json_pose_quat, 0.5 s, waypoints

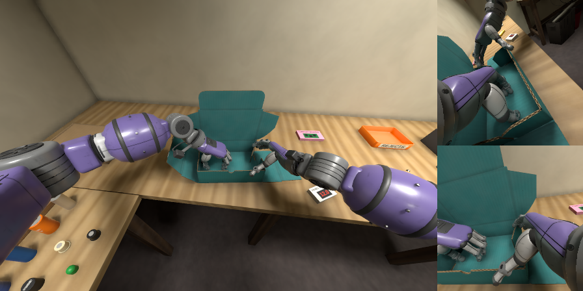R 486 -124 66, 15 69 -70, 98 -22 0, 96, tips 19 -17 118, 22 112 117, 3 121 112, -13 124 110. L 490 8 17, 1 -1 -100, -6 100 -1, 43, tips 16 -16 124, 21 -72 125, 4 -75 125, -12 -78 121. Base. Head 0 46. Camera 160 0 475, 70 0 -72, 0 -100 0
{"right": {"position": [0.486, -0.124, 0.066], "rotation": [0.241, -0.722, -0.576, -0.299], "gripper": 0.096, "thumb": [0.019, -0.017, 0.118], "index": [0.022, 0.112, 0.117], "middle": [0.003, 0.121, 0.112], "ring": [-0.013, 0.124, 0.110]}, "left": {"position": [0.490, 0.008, 0.017], "rotation": [0.003, -0.028, 1.000, -0.005], "gripper": 0.043, "thumb": [0.016, -0.016, 0.124], "index": [0.021, -0.072, 0.125], "middle": [0.004, -0.075, 0.125], "ring": [-0.012, -0.078, 0.121]}, "base": [0.000, 0.000, 0.000], "head": [-0.001, 0.804]}

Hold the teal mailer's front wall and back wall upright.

{"right": {"position": [0.488, -0.131, 0.064], "rotation": [0.249, -0.720, -0.580, -0.289], "thumb": [0.016, -0.007, 0.122], "index": [0.021, 0.109, 0.120], "middle": [0.004, 0.116, 0.117], "ring": [-0.013, 0.116, 0.116]}, "left": {"position": [0.488, 0.009, 0.003], "rotation": [-0.001, -0.026, 1.000, -0.010], "gripper": 0.044, "thumb": [0.015, -0.018, 0.124], "index": [0.021, -0.076, 0.125], "middle": [0.004, -0.077, 0.126]}, "head": [0.000, 0.804]}
